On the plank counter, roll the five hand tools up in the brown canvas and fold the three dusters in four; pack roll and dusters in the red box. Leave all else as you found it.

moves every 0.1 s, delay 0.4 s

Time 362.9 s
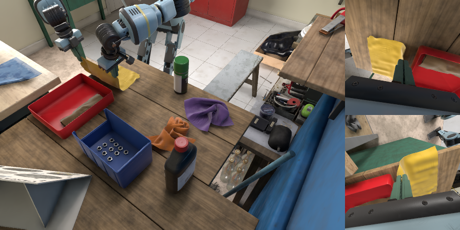C549 R389667482521598497559490580002e345617554 L435663448489597522441511420002e503599482

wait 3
R501501502498500503500 L502501502497500501500
R503502505496500505500 L504502505493500503500
R505502507494500507500 L505502508491500504500
R505502508494501509500 L506502510490500504500
R505503508493501510500 L507503511489500504500
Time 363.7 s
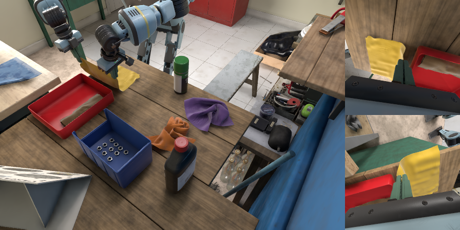C549 R388668482521598496560491580002e345617554 L435664447489597521441510420002e502600482

R505504508493500509500 L507504511488500505500e528486501
R506505509493500509500 L507505511489500506500
R507506510492500508500 L508506512490500506500
R507508511492500507500 L509509513491500506500
R507507511491500507500 L508508513492500506500
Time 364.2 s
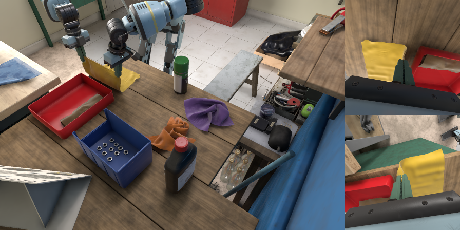C549 R391669486506599484560509579002e343616556 L438665452482598503441491420002e516595481

R507507511491500507500 L508509513492500506500
R507507511492500506500e499502501 L509510513491500506500
R507507511492500506500e500503500 L509510514491500507500
R507507511491500507500e501504499 L509510514492500507500
R507507511491500507500 L509509513492500506500e522518503
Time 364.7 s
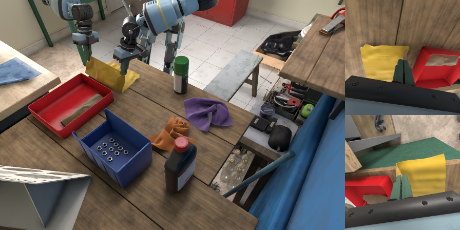C549 R395672491492595469557529576002e341617559 L442669459471595486443471423002e529592482

R507508511492500506500 L509510513492500506500e522527503
R507508510493500505500 L509510513493500505500e521529504
R507511512495500504500 L509512514495500503500e518529504
R507507510495500504500 L508509512495500504500e517526506
R507510512496501504500 L509513514495500503500e517528507
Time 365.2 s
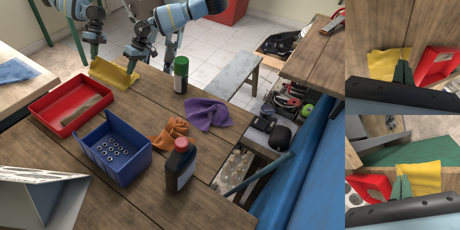C549 R398676497481587455553548570002e341619559 L447674466460587471448452429002e540596483

R508508511496500503500 L509511513495500503500e516528509
R508509511496500503500 L509512513495500503500e515528510
R506509510496500503500 L508511512496500503500e514525510
R506508509496500503500 L507509511496500503500e513522510
R504505506497500502500 L505506508497500502500e510516508
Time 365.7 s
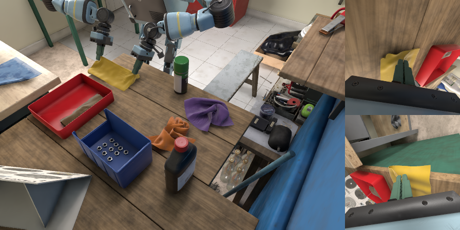C549 R402681503475581447549558565002e344624557 L452680474454581463451442435002e550611486

R503503504498500502500 L504505505498500502500e507511506
Le504506504
R500501501
L500500500
hold
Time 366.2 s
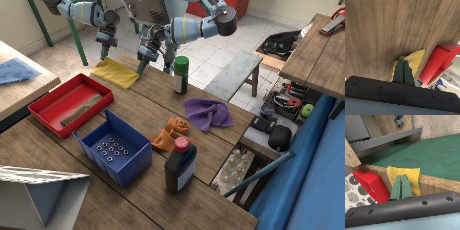C549 R405684508471576442546564561002e347628556 L455685479450576458454436439002e557623491

hold
hold
R500499499500500500510 L499499499500500500510
R499498498500500500512 L499498498500500500513e500504501
R499497498 L499497498e501506502
R499496500 L500496499e501506503
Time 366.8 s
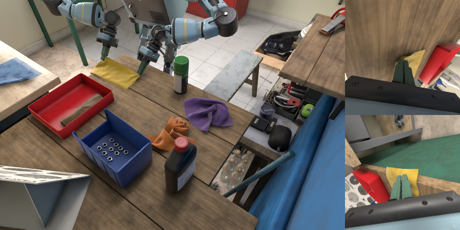C549 R405685508471576441546565561002e347629556 L456685480449575458454435439002e558625492

R500495502 L501495500e502503503
R501496503 L503496502e503502503
R501497502 L502497502e502501502
Le501501501
hold
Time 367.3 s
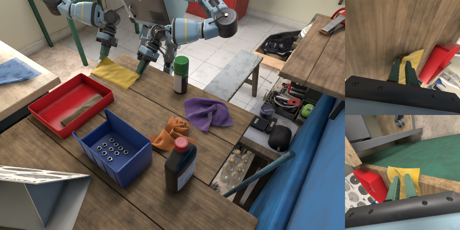C549 R405684508471576441546565561014e347628556 L455684479449575458455435439015e558626493

hold
hold
R504493506500500500503e502492495 L504493506e505502503
R507486511e504482490 L508486511500501499503e509501506
R507483514501500498500e501476491 L509483511501504497500e508493504
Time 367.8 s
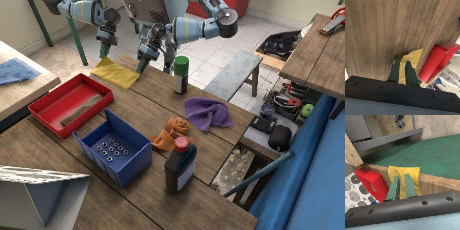C549 R405682508471576441546565561014e347628555 L456683480449575458454435439015e559627493

R502485513503500497500e496476497 L505484507503507494500e504486498
R496488512505500496500e491481504 L502486503504510492500
R494490510505499496503 L499488500504512491503
R494491509505499495500 L499489499504513490500
R493491508505499495500 L499489499505513490500
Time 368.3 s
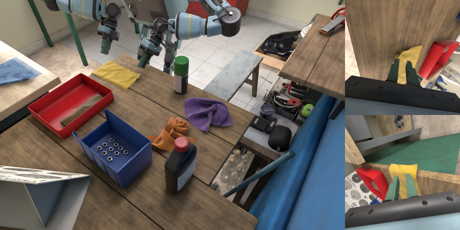C549 R408677513472577442547563562017e348621553 L459677484450577461450437440018e562626495

R492492509505500495500 L499490498505513490500
R491493509505499496503 L498492498504513491500
R489493509505498496500 L497493497503513491500
R487493509505496496500 L497494496503514492500e485487492
R484494510505495497500 L496495495502515493500e486489493
